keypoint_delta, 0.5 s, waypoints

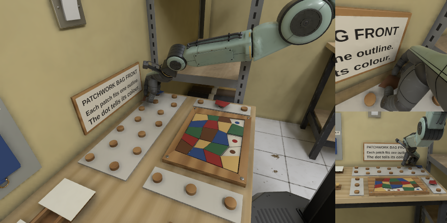R -109 368 710, -38 92 -9, -26 -2 96, 20, tips 22 29 129, 23 82 131, 8 53 77, -13 50 69. Base. Camera 384, -2 53 85, 100 4 0

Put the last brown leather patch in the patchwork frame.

R520493484507499497505500465t500508497i501492497m500500500r500502499 B500500500
